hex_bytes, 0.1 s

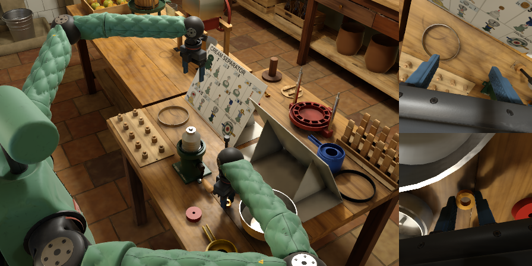R 100 1082 889, 0 100 0, -68 0 -73, 30. L -25 861 1389, 0 100 0, 70 0 -71, 84. Base. Camera 1112, 0 65 76, 100 0 0

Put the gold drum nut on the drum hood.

7D07F86DE800800800FFF8008008008008008003BE800800800
